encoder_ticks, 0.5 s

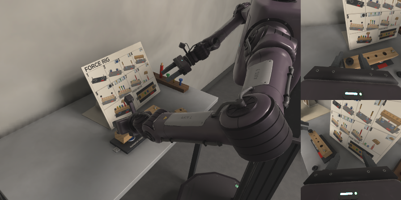R joints 52 75 -95 133 3 -30 -113, 439 -119 158, 67 47 -58, 57 -82 0, 70. L joints 19 85 -59 115 -1 1 -115, 489 262 125, 67 -50 -55, -59 -81 1, 49. Torso joints 783. Base. Camera 165 864 684, 28 -78 -55, -93 -37 5
2638,2905,971,3562,2080,1709,759,70,2262,3012,1380,3352,2041,2056,745,49,783,0,0,2048

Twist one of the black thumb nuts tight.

2638,2905,971,3562,2080,1709,759,70,2294,3025,1419,3382,1923,2013,1004,49,783,0,0,2048
